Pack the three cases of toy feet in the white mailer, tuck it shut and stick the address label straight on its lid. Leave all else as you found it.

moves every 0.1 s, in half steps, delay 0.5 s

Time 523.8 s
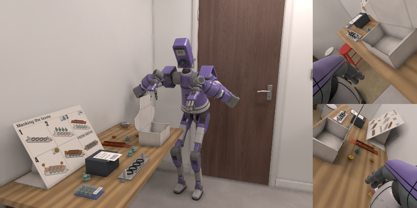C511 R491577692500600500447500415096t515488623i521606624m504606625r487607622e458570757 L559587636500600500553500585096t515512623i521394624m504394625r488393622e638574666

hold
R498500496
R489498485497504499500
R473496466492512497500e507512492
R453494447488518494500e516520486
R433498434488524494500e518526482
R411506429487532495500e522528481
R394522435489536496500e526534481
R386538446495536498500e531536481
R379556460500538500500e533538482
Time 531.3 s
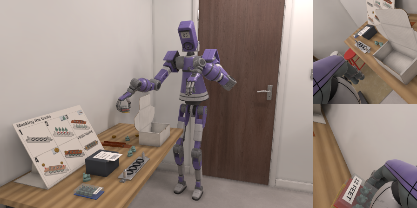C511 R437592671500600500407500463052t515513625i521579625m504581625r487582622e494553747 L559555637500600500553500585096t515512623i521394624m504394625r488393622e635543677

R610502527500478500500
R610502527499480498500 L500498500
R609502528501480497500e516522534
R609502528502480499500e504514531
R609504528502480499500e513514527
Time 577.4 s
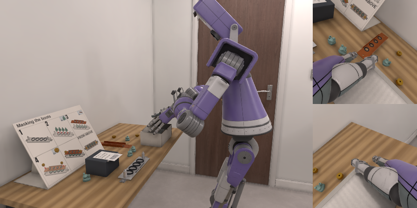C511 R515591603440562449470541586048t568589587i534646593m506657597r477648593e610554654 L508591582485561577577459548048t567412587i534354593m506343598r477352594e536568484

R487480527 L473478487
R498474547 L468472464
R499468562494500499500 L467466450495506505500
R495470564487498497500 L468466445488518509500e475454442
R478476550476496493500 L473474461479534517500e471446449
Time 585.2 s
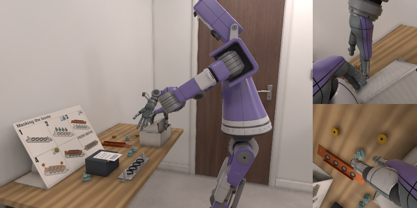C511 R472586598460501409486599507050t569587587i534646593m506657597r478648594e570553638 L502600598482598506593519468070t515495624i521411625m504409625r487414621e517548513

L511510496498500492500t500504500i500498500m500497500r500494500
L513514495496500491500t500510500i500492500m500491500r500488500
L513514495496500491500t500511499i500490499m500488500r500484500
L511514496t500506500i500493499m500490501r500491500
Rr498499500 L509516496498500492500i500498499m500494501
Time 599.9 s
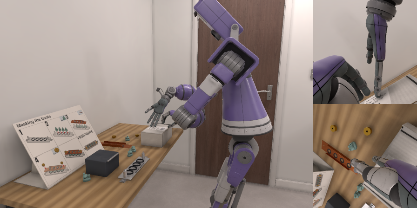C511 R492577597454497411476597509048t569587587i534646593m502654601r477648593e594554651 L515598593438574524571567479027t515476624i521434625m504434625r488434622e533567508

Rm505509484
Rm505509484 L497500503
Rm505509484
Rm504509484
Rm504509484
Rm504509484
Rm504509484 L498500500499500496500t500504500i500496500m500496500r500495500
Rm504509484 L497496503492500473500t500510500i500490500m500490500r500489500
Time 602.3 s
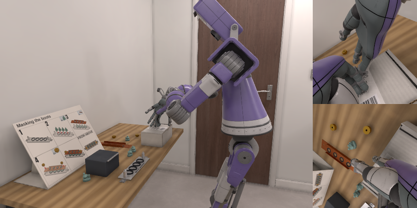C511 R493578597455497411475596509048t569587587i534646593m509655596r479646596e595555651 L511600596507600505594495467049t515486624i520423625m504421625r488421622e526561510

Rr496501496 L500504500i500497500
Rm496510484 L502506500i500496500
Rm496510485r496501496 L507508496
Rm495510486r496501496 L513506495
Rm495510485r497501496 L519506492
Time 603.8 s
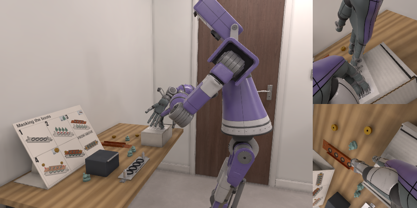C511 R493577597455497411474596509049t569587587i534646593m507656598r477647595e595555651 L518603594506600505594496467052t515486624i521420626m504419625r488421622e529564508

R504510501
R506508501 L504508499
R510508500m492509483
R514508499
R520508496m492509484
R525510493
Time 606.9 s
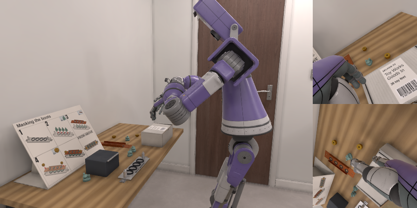C511 R507562623454497411476597509049t569587587i534646593m505656599r477648593e611541662 L506582570508600505594494466080t515500624i520405626m504405625r488405622e522554486

hold
hold
R500502498 L502502500
hold
L502502498
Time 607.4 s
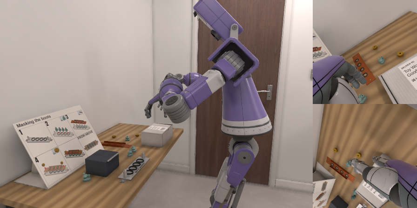C511 R509558634454497411476597509049t569587587i534646593m506656599r477648593e613538664 L501576560508600505594494467080t515500624i520405626m504405625r488405622e521549476

hold
hold
hold
R500502500
hold
hold
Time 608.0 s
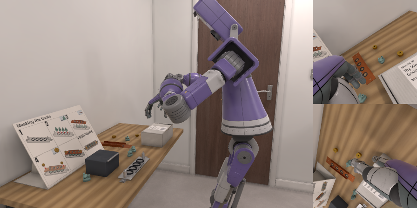C511 R509558634454497411476597509049t569587587i534646593m506656599r477648593e613538664 L501577559508600504594494467080t515500624i520405626m504405625r488405622e521549476

hold
hold
hold
hold
hold
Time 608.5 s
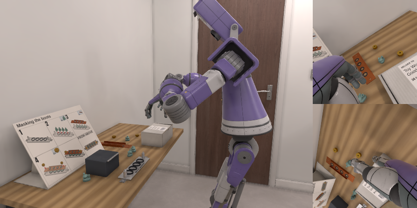C511 R509559634454497411476597509049t569587587i534646593m506656599r477648593e613538664 L501577559508600504594494467080t515500624i520405626m504405625r488405622e521549476

hold
hold
hold
hold
hold
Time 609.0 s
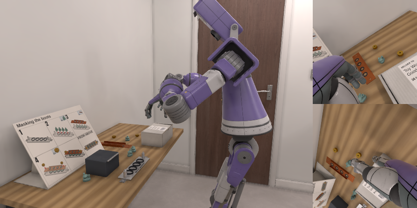C511 R509559634454497411476597509049t569587587i534646593m506656599r477648593e613538664 L501577559508600504594494467080t515500624i520405626m504405625r488405622e521549476

done
